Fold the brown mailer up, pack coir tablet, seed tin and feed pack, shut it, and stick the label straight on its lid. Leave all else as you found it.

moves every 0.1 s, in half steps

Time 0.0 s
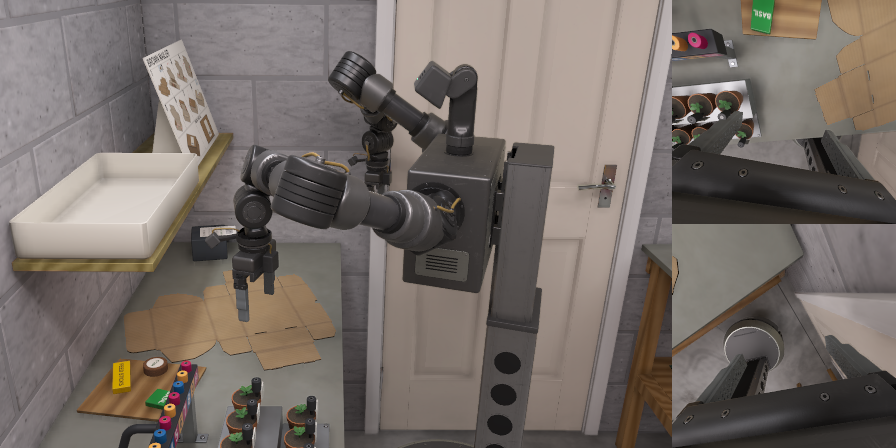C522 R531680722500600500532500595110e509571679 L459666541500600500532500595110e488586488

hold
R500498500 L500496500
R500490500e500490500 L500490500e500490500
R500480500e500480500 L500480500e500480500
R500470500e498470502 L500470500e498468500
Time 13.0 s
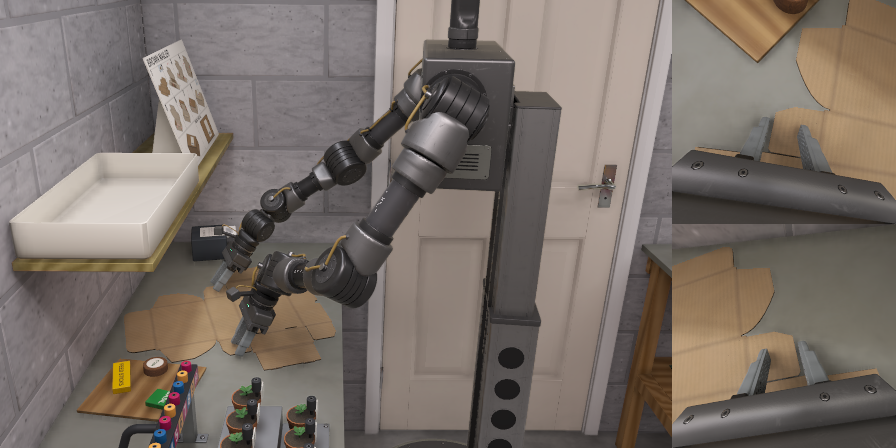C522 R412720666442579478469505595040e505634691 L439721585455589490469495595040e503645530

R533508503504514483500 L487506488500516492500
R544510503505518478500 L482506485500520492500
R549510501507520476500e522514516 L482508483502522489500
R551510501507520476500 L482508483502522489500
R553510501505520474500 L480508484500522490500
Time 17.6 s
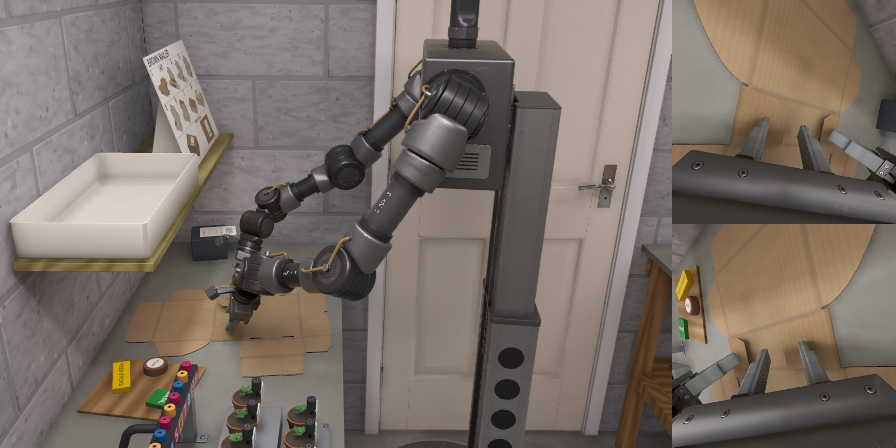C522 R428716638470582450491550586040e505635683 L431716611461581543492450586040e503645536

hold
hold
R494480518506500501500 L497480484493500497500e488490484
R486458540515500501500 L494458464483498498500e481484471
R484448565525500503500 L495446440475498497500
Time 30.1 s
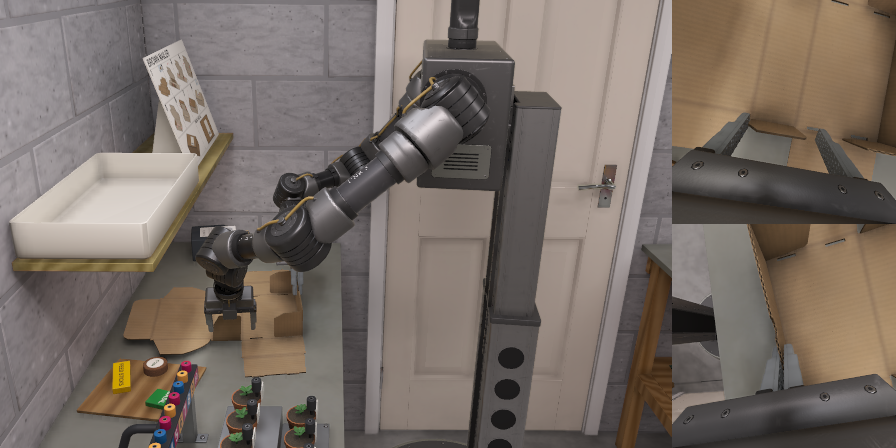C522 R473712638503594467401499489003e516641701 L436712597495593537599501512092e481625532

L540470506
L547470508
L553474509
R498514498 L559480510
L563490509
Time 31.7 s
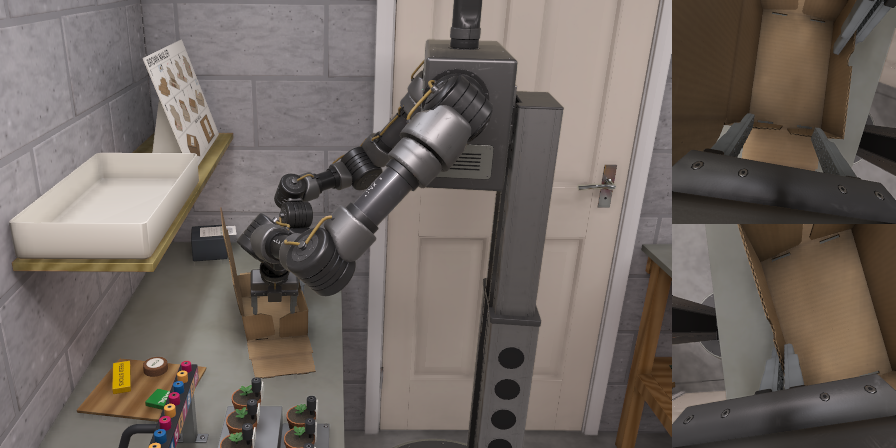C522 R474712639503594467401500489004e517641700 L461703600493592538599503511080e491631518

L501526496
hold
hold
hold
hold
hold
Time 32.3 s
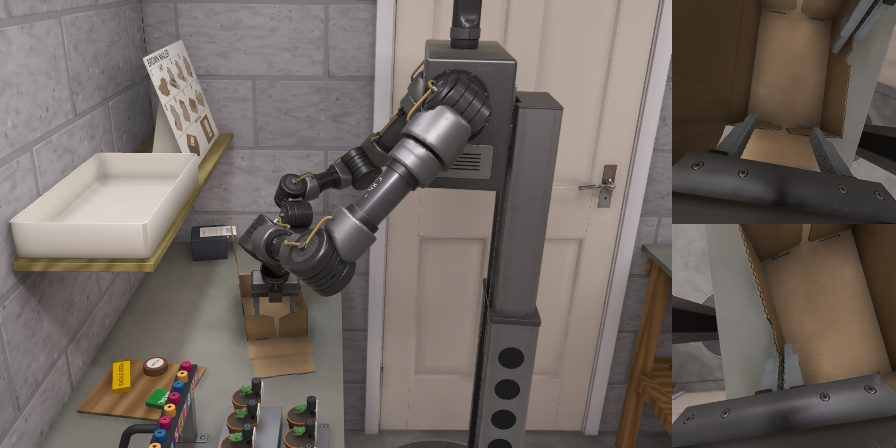C522 R474712639503594467401500489004e517641700 L461703600493592538599503511074e491631518

R496510499500502500516
R496504499e497494505
R496494499e490488510
R496476499e485484514
R496448499e471470525
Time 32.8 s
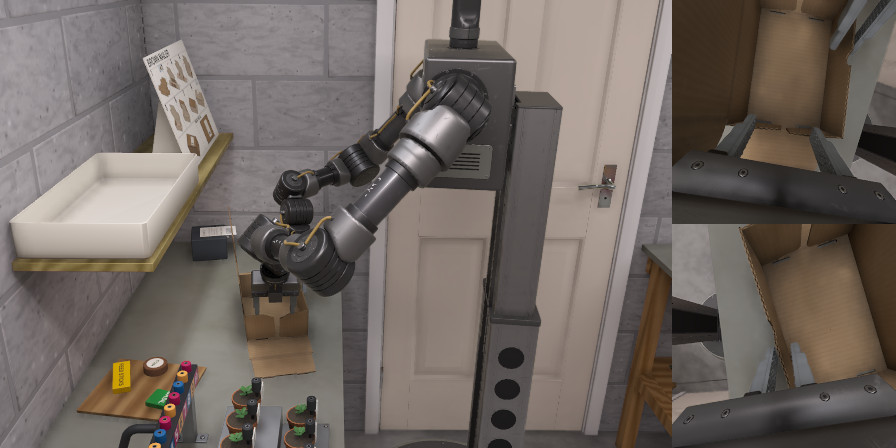C522 R474709638503594467401499489020e515639702 L461703600493592538599502511075e491631518

R492426502498506500500e464452543
R481434516488524511500e499462578
R467454536476546520480e557492600
R452482564470560521500e593514596
R435502588470566515500
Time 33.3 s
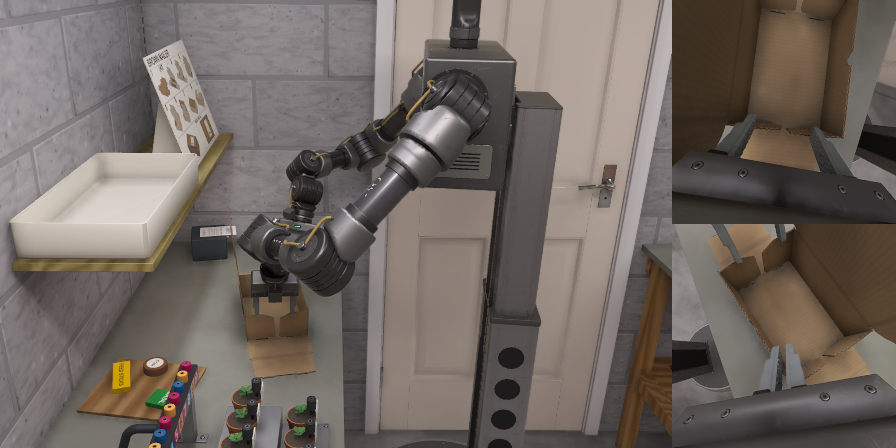C522 R467696648478587456404488525000e521634721 L461703600494592538599502511075e491631518

R423518605482568500500
R416522611491568486500
R417526614497566476500
R421534616500568473500
R433554613501570477500
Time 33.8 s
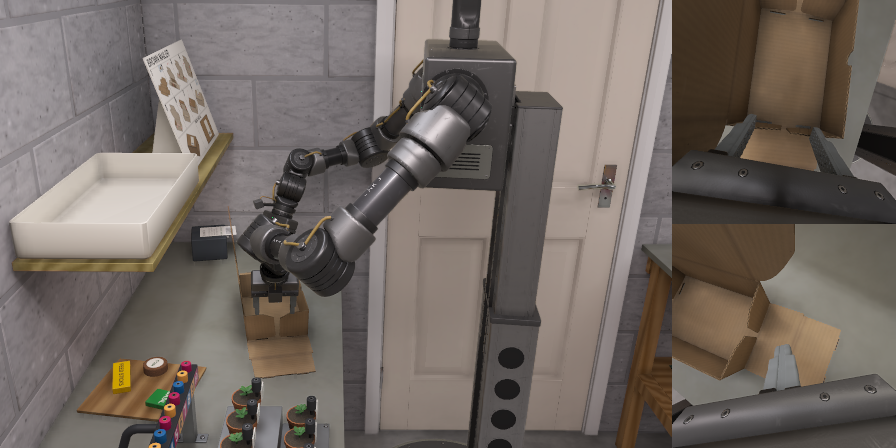C522 R447702677467589469435503576000e525632727 L461703600494592538599502511075e491631518

R441576607502570483500
R448588608510570488500
R454584600517564486500
R471554564514540491500
R487522523507516496500
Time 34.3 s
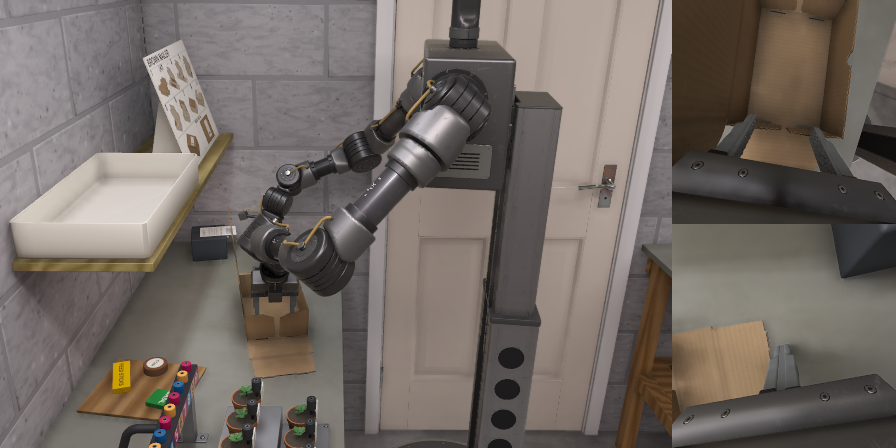C522 R437720699467594492479501598000e518634719 L461703600494592538599502511074e491631518

hold
hold
R496504499500500500500
R496506499
R499512494 L497526497
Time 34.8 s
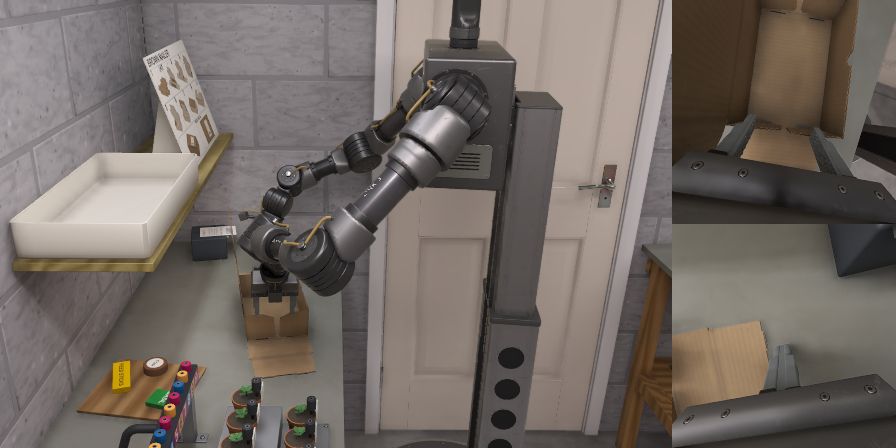C522 R437720699466594493480500598000e518634718 L461703600494592538599502511074e491631518

R501518487 L497530497
R500514484
R500508480
R499506478
R501504475
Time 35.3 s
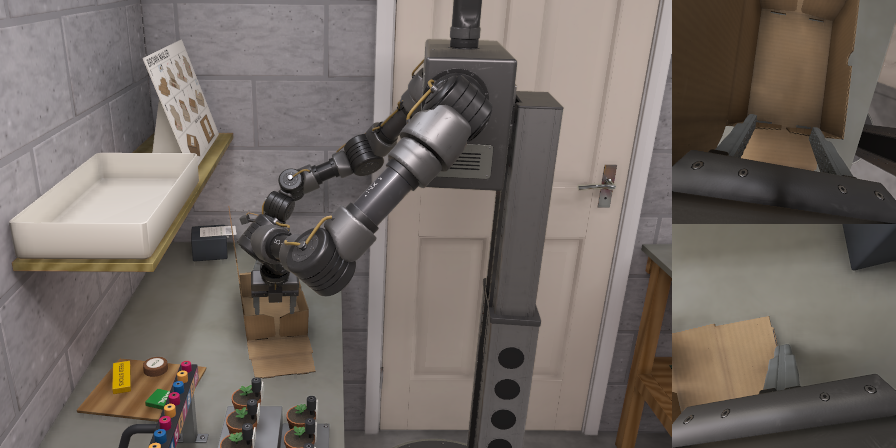C522 R439721695466594494480500598000e519635717 L461703600493592538599503511074e491631518

R497500486496500499500
R495492489489500498500 L497530495
R497476486477500497500
R496462482466500495500
R498456472460498496500
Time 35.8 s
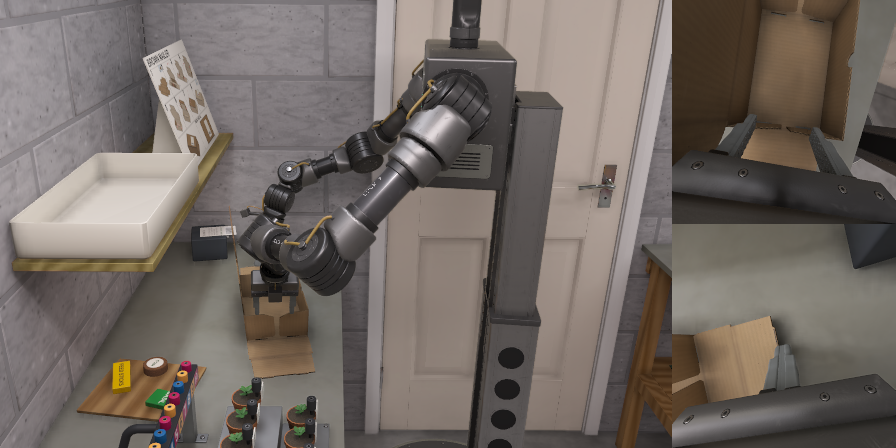C522 R439715694468592478481516597000e520634719 L461703601493592538599503511074e491631518

R500452461458500497500
R503456448458500497500
R506462435460500494500
R509478420464500496500
R508500423469502497500
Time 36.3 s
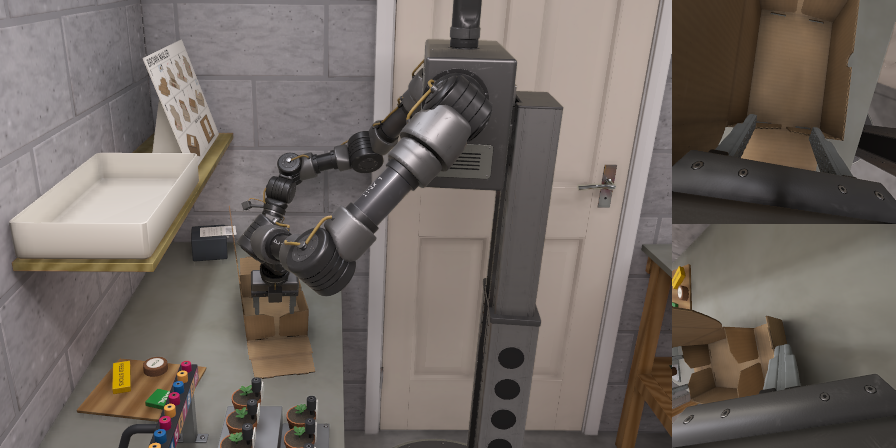C522 R442705680470581449483548586000e521634720 L461703600493592538599502511074e491631518

R501544459
R495576503497498497500
R491566514508498498500
R494530501515498501500
R500486482519500504500
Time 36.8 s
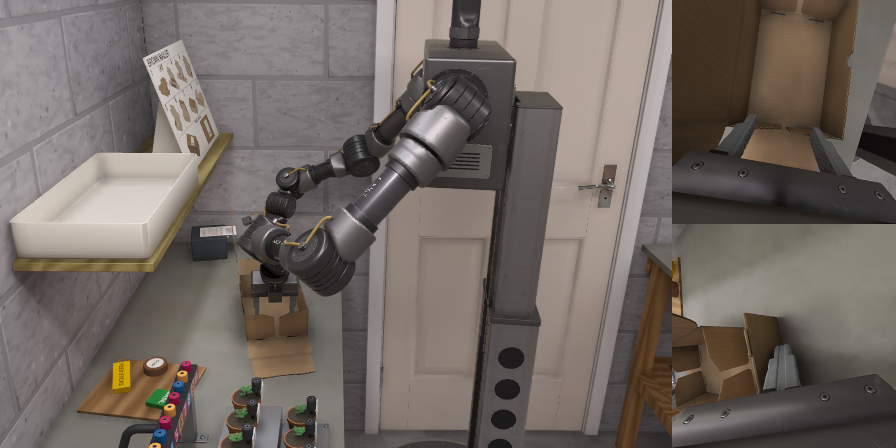C522 R442716678470582451482546587000e517635714 L461703600493592538599502511074e491631518

R504454471524502509500
R504438454529502512500
R508438435534502513525 L499530494
R507450429534502515500
R506468433532502516540
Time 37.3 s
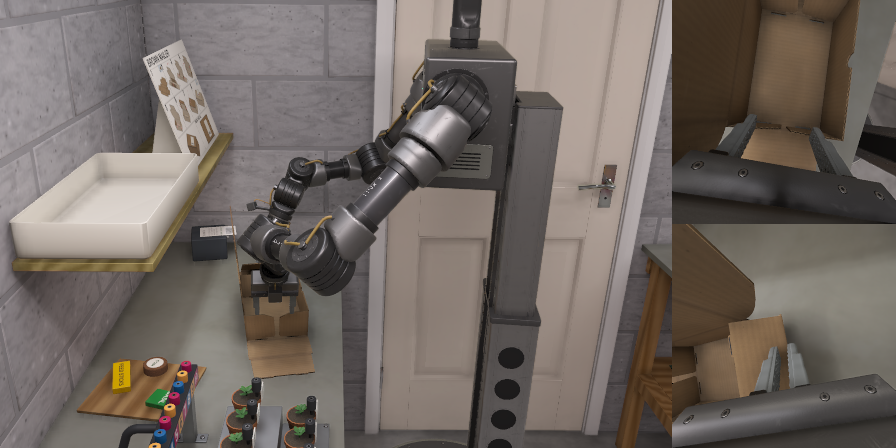C522 R445701665459588475480518596020e527641715 L461703600494592538599502511074e491631518

R506486441529502512530 L499526494
R505496448529500510500 L499520494
R502502463522500505500 L497518495497498495500
R499502484 L497518495
hold
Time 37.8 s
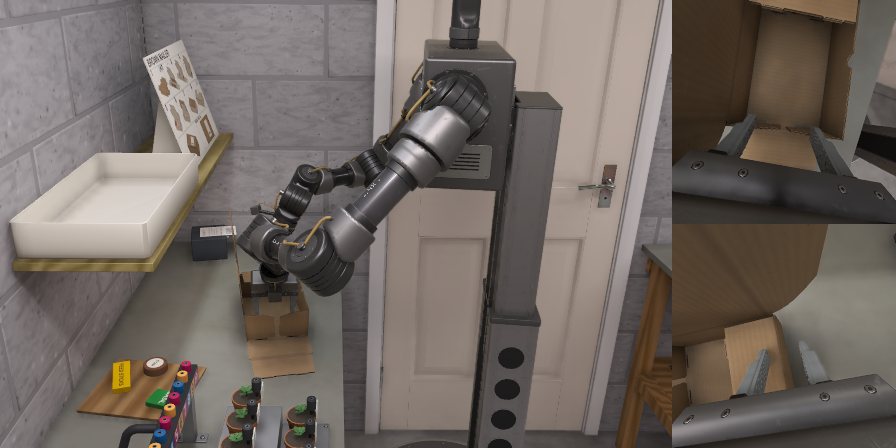C522 R447700656454588491480500598042e527645708 L461703600494592538599502511075e491631518

hold
hold
R500512482502500500513
R504524464502502498510
R504538464
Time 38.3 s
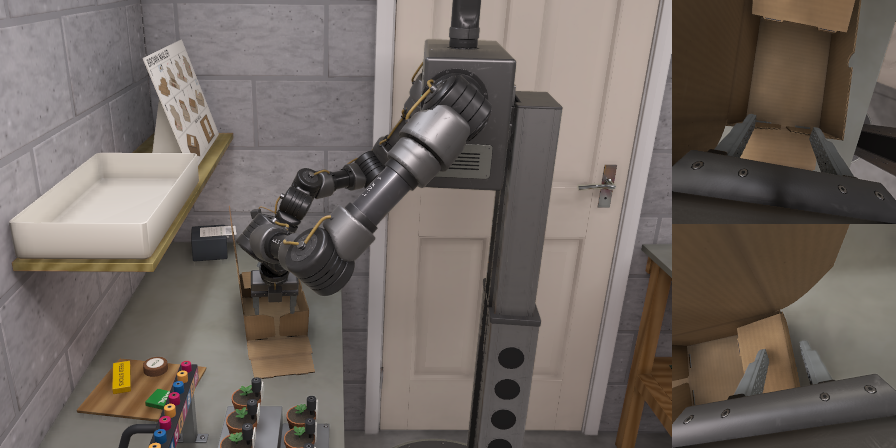C522 R447702652455589491481500598051e527645706 L461703600494592538599502511075e491631518

R498546480
R490550494500500500494
R484550500500500500490
R478552501
R475552499500500500495
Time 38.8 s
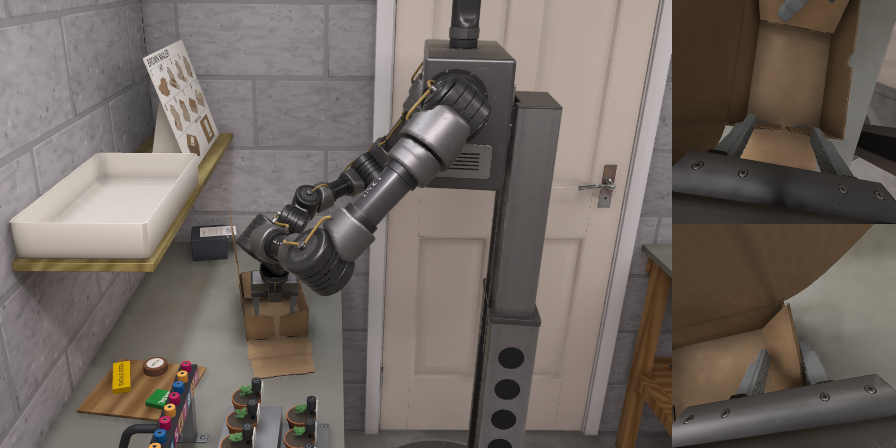C522 R445715650455589491481500598038e525645703 L461703600494592538599502512075e491631518

R480540500502500500500
R489522505502500498485
R492508512
R493504516500500500490
R492500518500500500490
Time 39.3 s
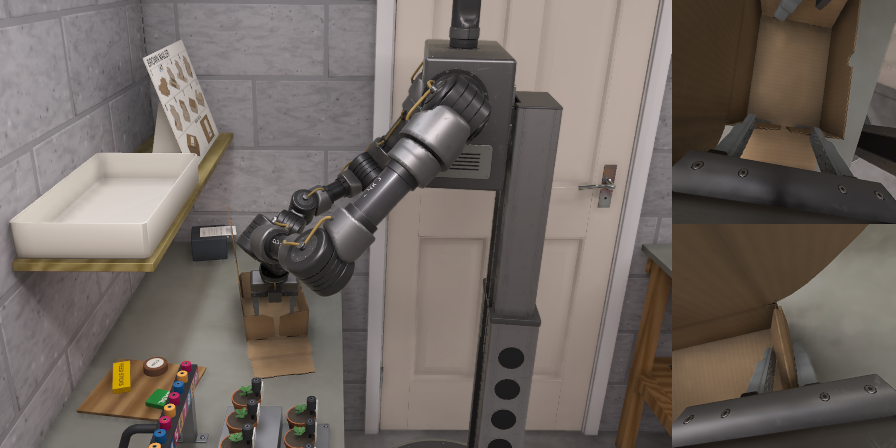C522 R443718652456589492481500598022e523645701 L461703600494592538599502512075e491631518

R492498520500500500490
R493496516500500502490
R496498511500500502490
R497498507500500500492
R497498507500500500493
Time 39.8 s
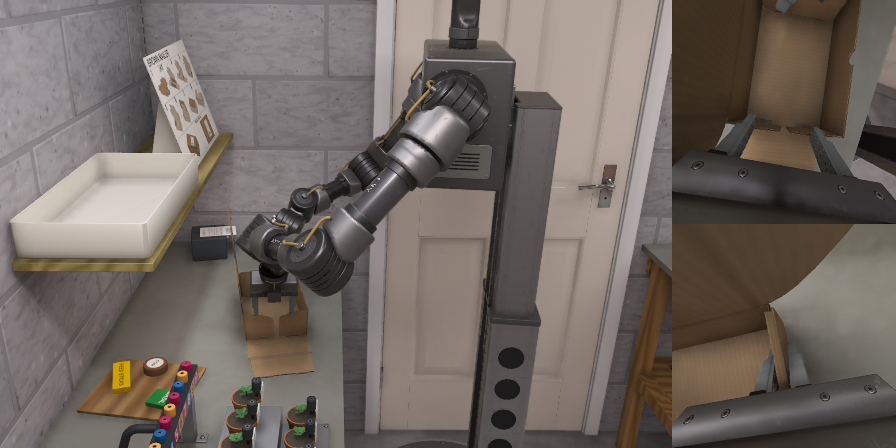C522 R442717653456589491481500598012e523644703 L461703600494592538599502512075e491631518

R497500505500500500494
R497500505500500500494
R497500503500500500495
hold
hold
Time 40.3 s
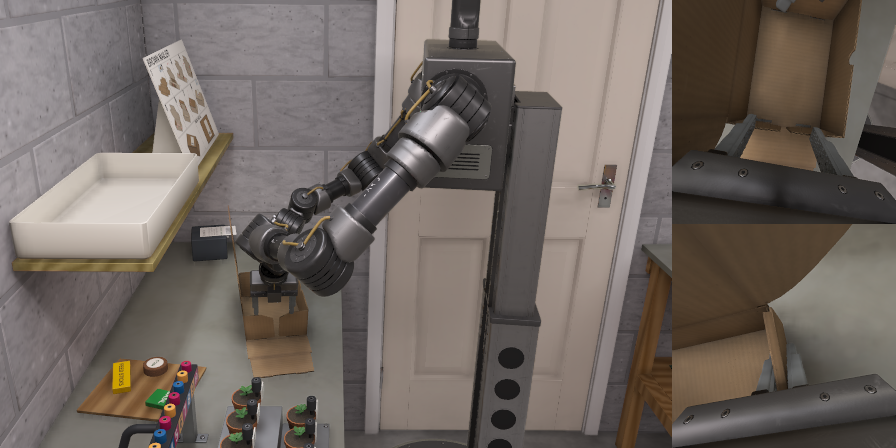C522 R442717654455589491481500598009e523644703 L461703600494592538599502512075e491631518

hold
hold
hold
hold
hold
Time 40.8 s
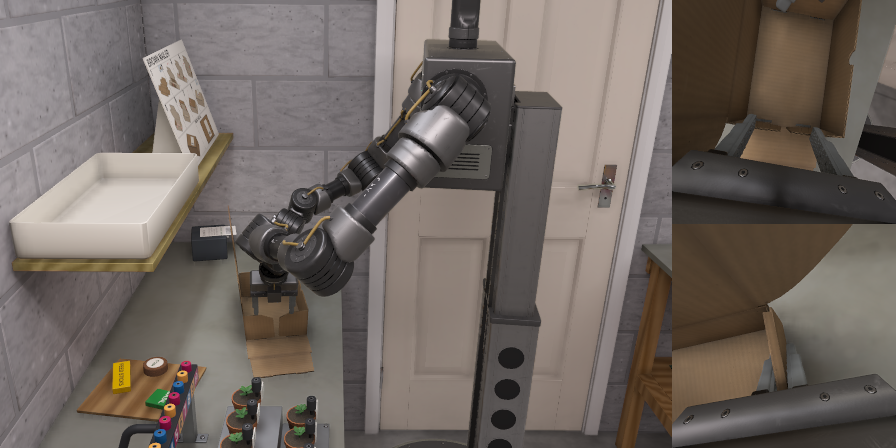C522 R442718654455589492481499598009e523644703 L461703600494592538599502512075e491631518

hold
R498504490498500500528
R498508480
R497508478
hold
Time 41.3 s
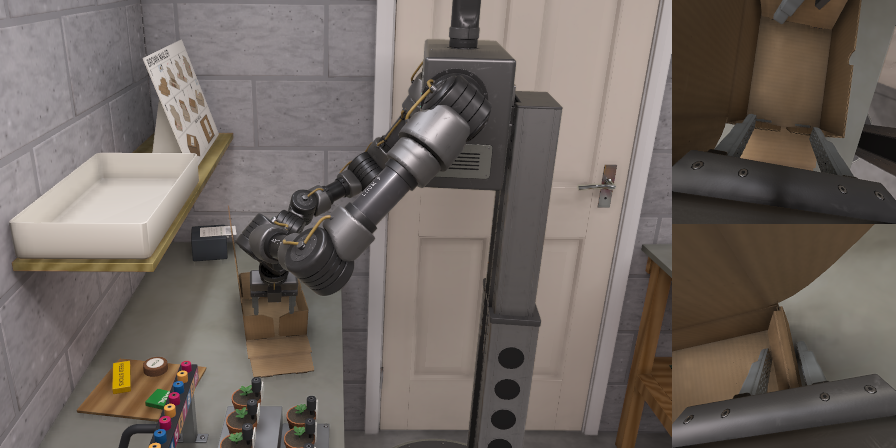C522 R442718652455589491481500598037e523645701 L461703600494592538599502512075e491631518

R495504503500500500486
R494500511500500500463
R492498518e495492513
R494496518
R494496511
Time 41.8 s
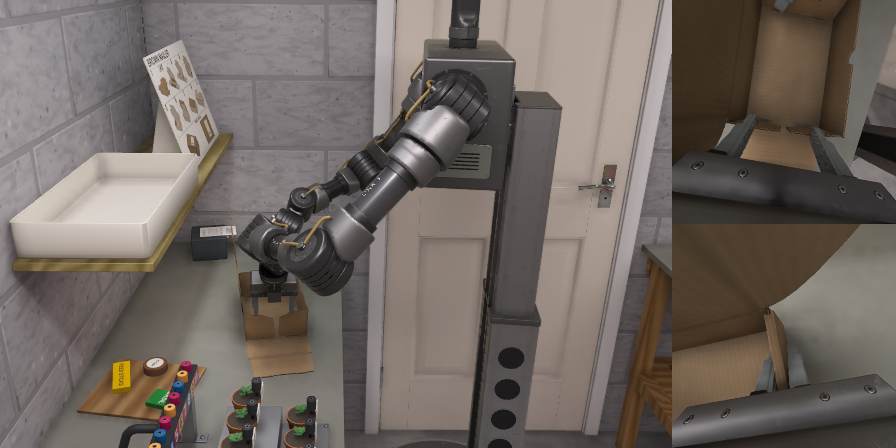C522 R441717654455589491480500598011e522644703 L461703600494592538599502512075e491631518

hold
hold
hold
hold
hold
